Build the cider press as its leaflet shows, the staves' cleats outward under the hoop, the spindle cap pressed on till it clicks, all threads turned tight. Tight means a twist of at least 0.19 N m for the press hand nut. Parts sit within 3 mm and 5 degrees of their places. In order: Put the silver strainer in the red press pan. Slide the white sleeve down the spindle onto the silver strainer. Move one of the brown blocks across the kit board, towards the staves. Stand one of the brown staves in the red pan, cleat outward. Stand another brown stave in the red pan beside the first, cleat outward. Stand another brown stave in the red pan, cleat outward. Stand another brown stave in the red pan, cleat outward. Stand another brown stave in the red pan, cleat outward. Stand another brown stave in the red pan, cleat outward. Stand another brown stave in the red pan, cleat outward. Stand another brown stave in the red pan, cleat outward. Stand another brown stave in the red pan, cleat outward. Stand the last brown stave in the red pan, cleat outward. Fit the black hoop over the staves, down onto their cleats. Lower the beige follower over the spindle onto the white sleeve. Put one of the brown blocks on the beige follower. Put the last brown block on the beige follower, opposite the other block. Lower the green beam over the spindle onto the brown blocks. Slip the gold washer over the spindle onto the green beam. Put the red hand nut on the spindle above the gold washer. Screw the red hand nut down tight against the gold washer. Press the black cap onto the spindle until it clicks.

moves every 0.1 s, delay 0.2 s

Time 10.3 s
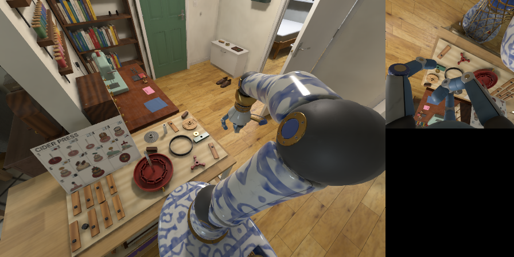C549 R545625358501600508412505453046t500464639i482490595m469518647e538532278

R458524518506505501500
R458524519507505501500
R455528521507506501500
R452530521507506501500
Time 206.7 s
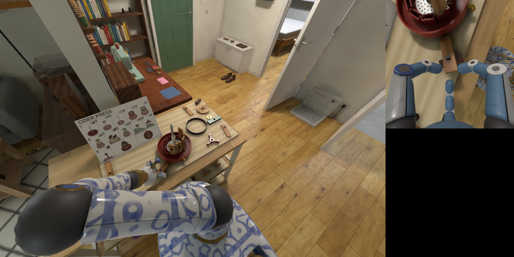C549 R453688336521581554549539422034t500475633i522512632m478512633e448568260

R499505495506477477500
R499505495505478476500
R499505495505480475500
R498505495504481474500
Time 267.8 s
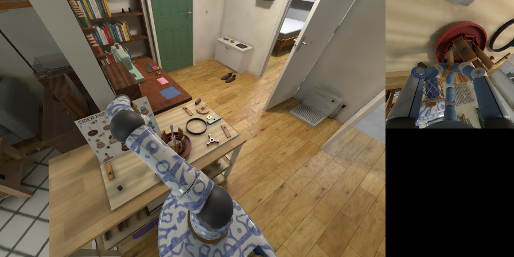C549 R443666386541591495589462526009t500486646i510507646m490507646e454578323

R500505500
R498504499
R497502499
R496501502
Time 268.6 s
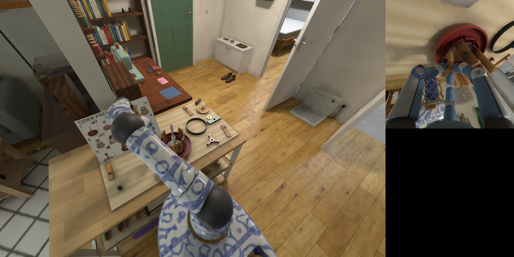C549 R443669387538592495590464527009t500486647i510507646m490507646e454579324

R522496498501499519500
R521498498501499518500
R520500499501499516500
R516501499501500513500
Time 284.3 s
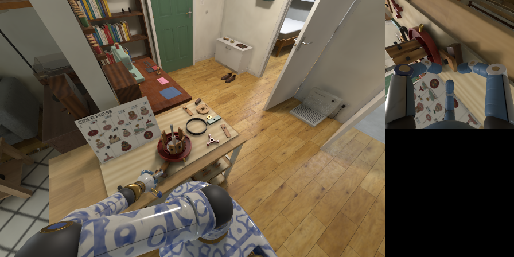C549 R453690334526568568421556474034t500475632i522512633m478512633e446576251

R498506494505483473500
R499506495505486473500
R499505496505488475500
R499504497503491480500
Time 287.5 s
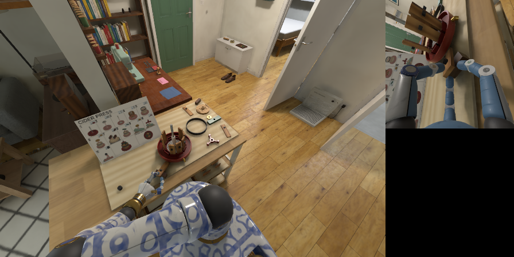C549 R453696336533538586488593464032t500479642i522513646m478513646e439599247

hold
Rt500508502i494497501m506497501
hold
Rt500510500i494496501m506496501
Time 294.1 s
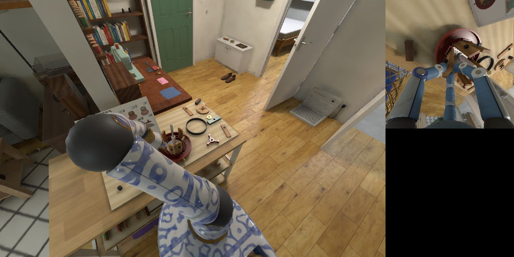C549 R456665365511593534558466574010t500487647i511507646m490507646e464548288

R502506501
R500504500
R499503499
R499502497
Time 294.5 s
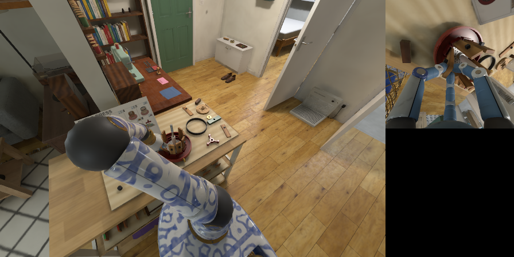C549 R457669366512593535558465573010t500487647i511507646m490507646e460551289

R500502496
R502501496499500500500
R504499504493501502500
R506497513487502505500
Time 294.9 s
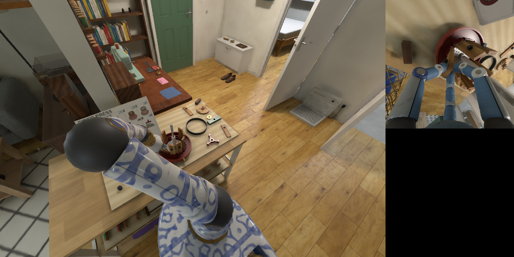C549 R457670365512593535558465573010t500487647i511507646m490507646e460551289

R507495520484502507500
R508496521482501507500
R507498520482501506500
R506500520484501506500
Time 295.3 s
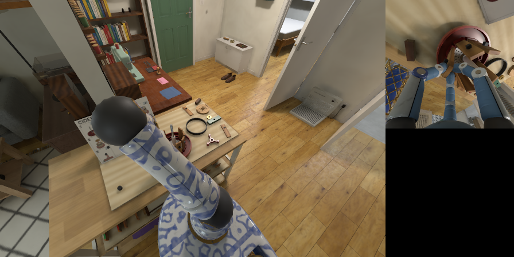C549 R459669369507598517562482577010t500487647i511507646m490507646e466549301

R505501516487500505500
R504502511491500504500
R502502506495500502500
hold
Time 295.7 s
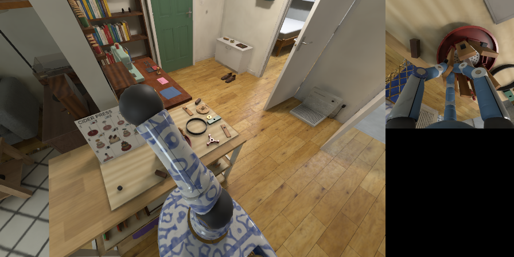C549 R461669376499600495563504578010t500487647i511507646m490507646e473553319

hold
hold
hold
R501502501501500500500
R501504502501500499500
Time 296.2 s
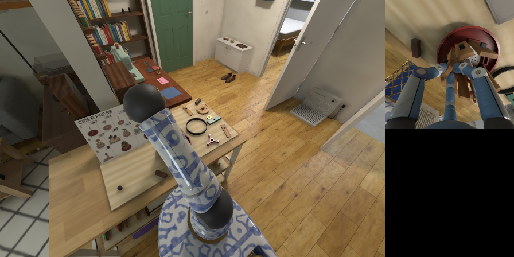C549 R461670377498600494563506578010t500487647i511507646m490507646e473554320

R501505502501500498500
R500505501502500498500
R500505501503500498500
R500506501
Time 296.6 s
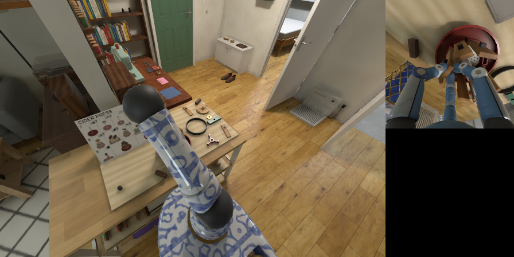C549 R462671378500600495563504578010t500487647i511507646m490507646e472555320

R500506500502500499500
R500504500
R500499500500500500500t500503499i502499502m496499501
Rt500504499i503498502m494498502
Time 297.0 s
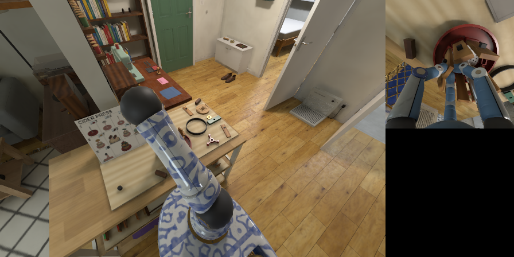C549 R462673378502600498563500578009t500487647i511507646m490507646e470556320

Rt500505499i503497502m493497502
Rt500508498i504495502m494495502
R500501500t500510496i503494500m496494500
Rt500511495i501492498m500492498
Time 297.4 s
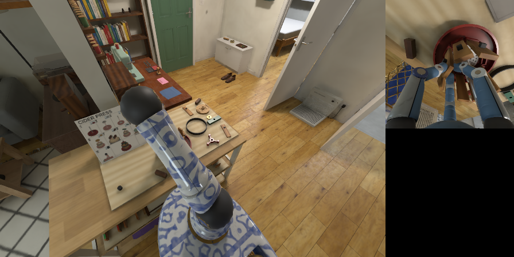C549 R462673378502600498563501578014t500486648i512508648m486508648e471556320

Rt500494498i505496500m494496500
Ri506497500m493497500
Rt500494497i507499500m492499500
Rt500493497i503503500m496503500
Rt500489500i498504501m502504501
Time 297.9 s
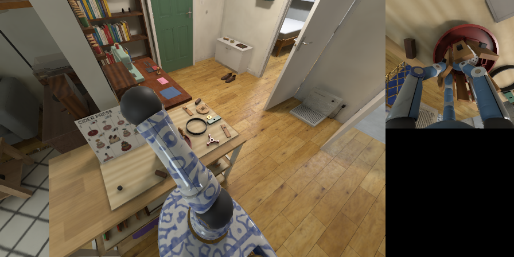C549 R462673378502600498563501578023t500481646i518506648m480505648e471556320

Rt500492502i497503500m504503500
Rt500498502i497501499m504502499
Ri499500498m502501498
hold
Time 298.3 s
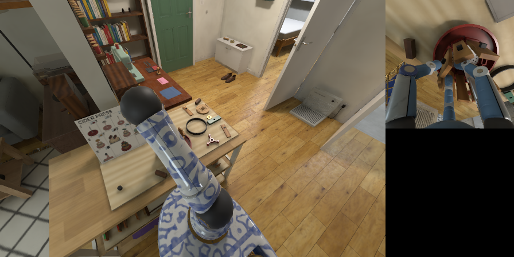C549 R462673378502600498563501578031t500471646i517509649m481509649e470556320

Rt500501500
hold
hold
R500490500t500495500i500500497m494504500
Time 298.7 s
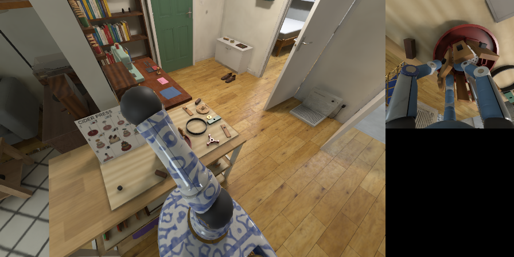C549 R462673378502600498563501578028t500473647i516509647m482510647e470556320

R501480499t500489494i502501486m486508492
R505478495t500494490m491505486
R510483489t500500488
R518490480t500507492m503498493
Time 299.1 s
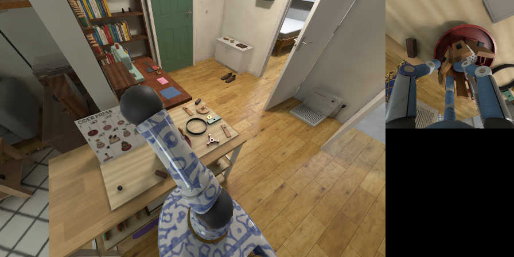C549 R462669378501600498563501578034t500468645i515509642m477513645e472554318

R526496474500500500500m508496498
R534501476t500505498m505497499
R540505485500500500500t500506499m505497500
R546509499t500507500m503498500
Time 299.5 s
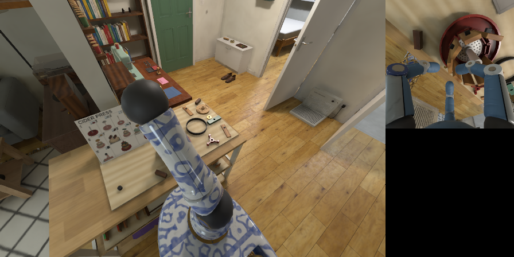C549 R471664369501600498563501578034t500472633i518510633m478513633e480545312

R551511509500500500500t500504498i496498497m504498498
R553512514t500501500i500500499m502499500
R550511514501500500500t500501499i497499498m503498498
R539509511t500504498i494497497m507496497
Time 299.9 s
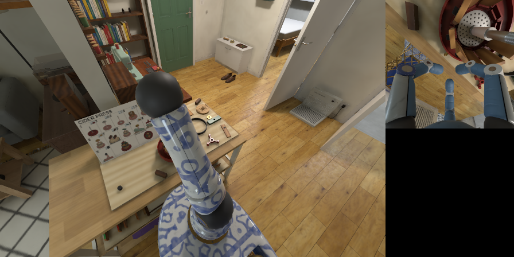C549 R490668369500600499563501578025t500479632i517509632m482510632e488544318

R527506508t500501500i502501501m499500500
R513502504t500499501m498502502
Rt500498502
R500500500i502501501m498501501
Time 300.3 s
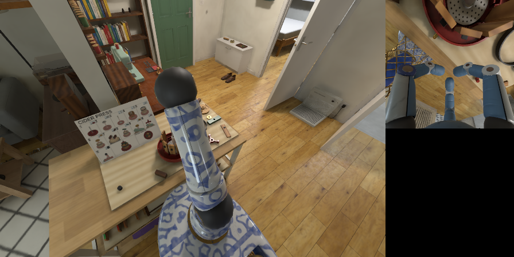C549 R504672373500600499563501578018t500481631i514508630m486508630e492546323

hold
R500500500
hold
B501497500
B503490500
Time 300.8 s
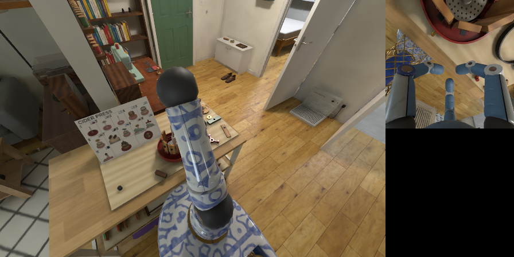C549 R505672373500600499563500578026t500479633i518510632m482510632e493546324

B507479500
B511467500
B514457500
B516450500
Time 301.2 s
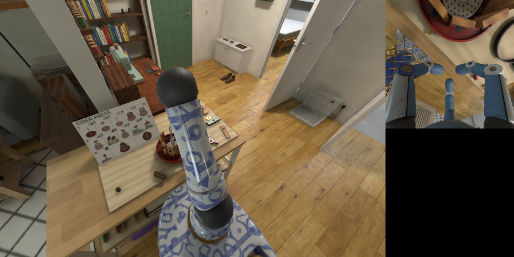C548 R506672374500600500563500578026t500479633i518510632m482510632e494546326

B518443500
B520438500
B521437499
B521437499
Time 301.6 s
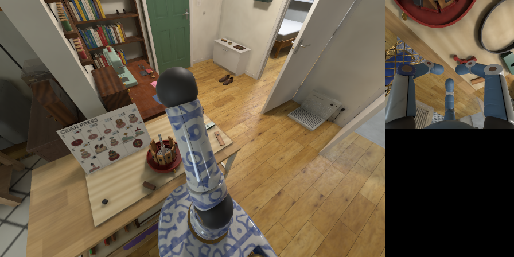C548 R506671374500600500563500578026t500479633i518510632m482510632e493546324

B520439500
B518443500
B516451500
B514459500
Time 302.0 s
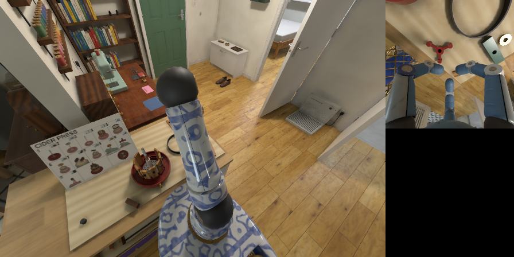C549 R505672373500600499563500578026t500479633i518510632m482510632e494546326

B510470499
B506480500
hold
hold
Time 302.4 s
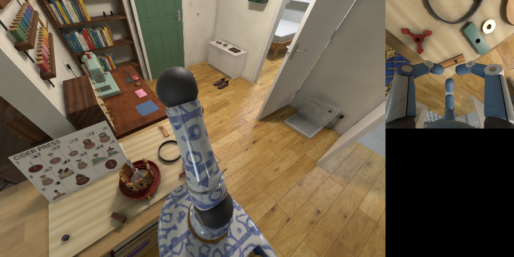C549 R505672373500600499563500578026t500479633i518510632m482510632e493546323

hold
hold
hold
hold
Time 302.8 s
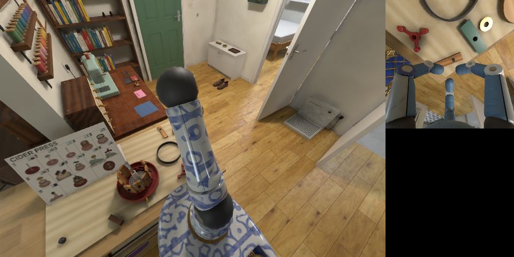C549 R505672374500600499563500578026t500479633i518510632m482510632e493546324

R503508501500501500500
R508517502500503500500
R513529504500505500500
R516537504500506500500
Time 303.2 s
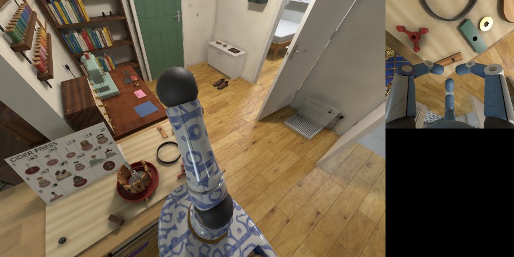C549 R506674374500600499564500577026t500479633i518510632m482510632e493548327

R518541505501506500500
R517539505501506501500
R513531503501505501500
R509521502501503500500
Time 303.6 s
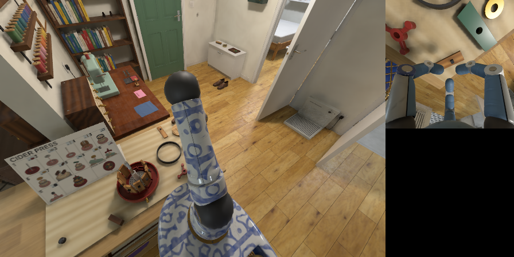C549 R513689375500600499570500571026t500479633i518510632m482510632e497558339

R504510501501501500500
hold
hold
R500499500
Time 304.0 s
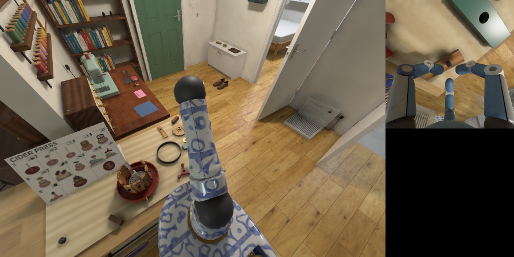C549 R516697376500600500573500569026t500479633i518510632m482510632e500562344

hold
hold
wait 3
R500506500
R500513500500498500500
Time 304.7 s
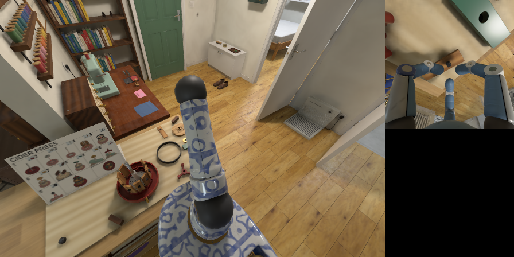C549 R516697376500600500573500569026t500479633i518510632m482510632e500562343

R500517499
R500518499500498500500
R499515499
R499512500
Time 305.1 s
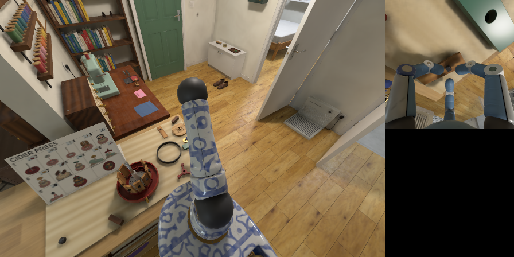C549 R516704376500600500571500571026t500479633i518510632m482510632e501566347

R500506500
hold
hold
Rt500503500i498499500m502499500
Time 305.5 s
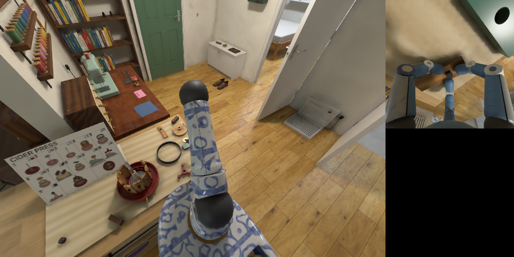C549 R516707376500600500570500571026t500479632i518510632m482510632e502569349

Rt500505500i496498500m504498500
Rt500505500
Rt500504500i496498500m504498500
Rt500503500i496498500m504498500
Rt500503500i496498500m504498500
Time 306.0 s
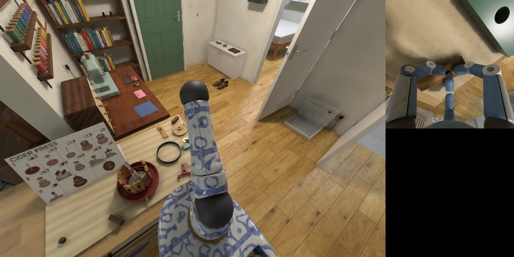C549 R516707376500600500570500571017t500484632i515509632m485508632e503568349

Rt500499500i496498500m499500500
Ri496498500m499500500
Ri496497500
Ri496497500
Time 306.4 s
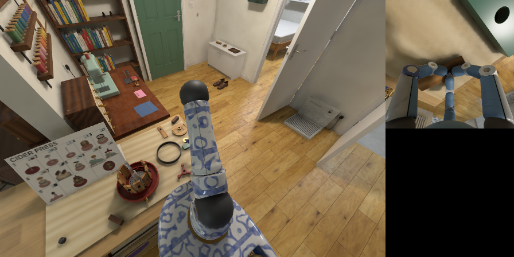C549 R516707376500600500570500571012t500485633i510506632m487508633e503568349

Ri500499500
Rt500503498i497498497m505498497
Rt500506497i494497495m508496495
Rm506497496
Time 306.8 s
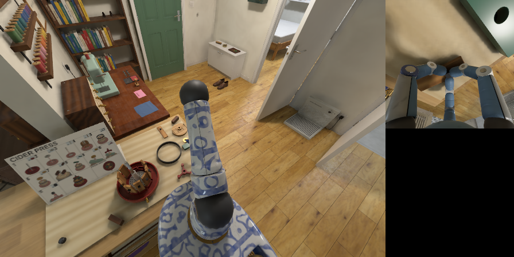C549 R516707376500600500570500571009t500485632i507504632m487507632e503568349

R500498500m506496496
R500489500
R499477499500499500500
R494468494500495500500
R487462489499489501500t500505497i495497496m507495495
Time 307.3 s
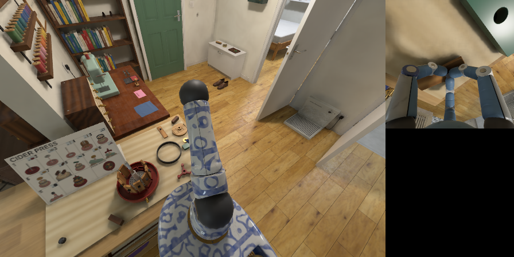C549 R516704376500600500570500571008t500486632i506504631m488508632e501565346

R480455482497483501500t500506496i494496495m508494494
R474451477496479501500i493496494m509494493
R470450473496476502500t500507495i493495494m510493493
R468452471496475502500
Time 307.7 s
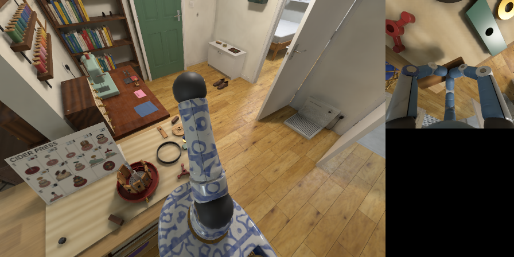C549 R511689372499600499559502581008t500486632i506504631m488508632e498555337

R465457468496474502500
R460463464495473503500
R456472461495473504500
R453480459496473504500
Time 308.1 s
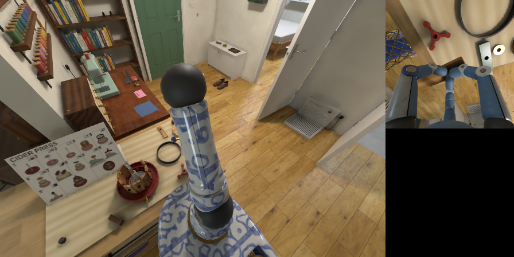C549 R495667358497600493522507597008t500486632i506504631m488508632e497538312

R452490458497474504500
R451496456496475505500
R451499455496475505500
R450499456497476506500
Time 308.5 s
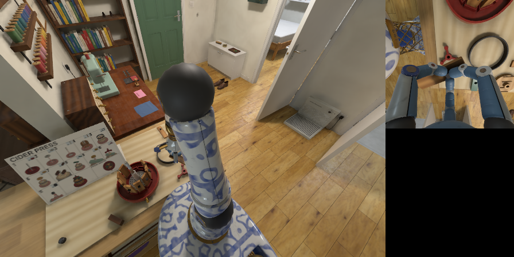C549 R476660340495599488484512598008t500486632i506504631m488508632e498534301

R450500455497476507500
R450500455497476507500i493496495
R450500456497475507500
R450499455497475507500
